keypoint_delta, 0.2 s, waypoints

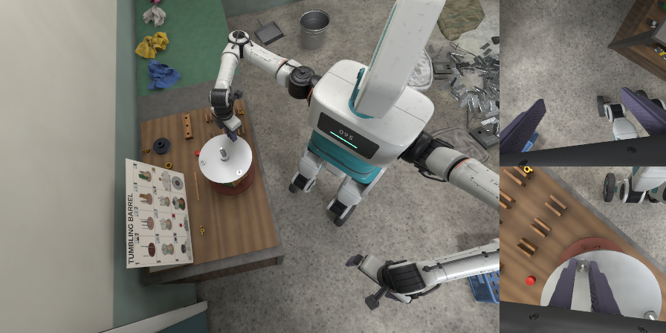R -169 960 563, 0 100 0, 67 0 -74, 21. L 290 923 2, 0 100 0, -76 0 65, 128. Base. Camera 1163, -9 91 40, 100 10 0

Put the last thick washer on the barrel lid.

R500506500514500485486500515 B500500500
